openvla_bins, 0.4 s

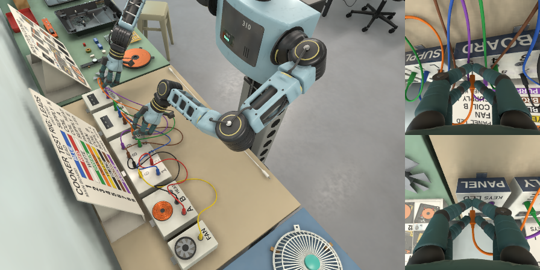R -416 -225 1184, -44 74 51, 56 66 -49, 0, tips 18 -7 131, 19 6 131, -19 11 132, -19 -11 132. L -244 -17 1039, -60 62 51, 35 77 -53, 0, tips 19 6 131, 19 -7 131, -19 -11 132, -19 11 132. Base. Camera 912, 4 -60 -80

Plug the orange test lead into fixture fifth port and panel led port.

128 130 129 128 126 127 0 128 128 128 128 128 128 128 128 128 128 128 128 129 129 129 124 130 127 1 128 128 128 128 128 128 128 128 128 128 128 128 128 128 128
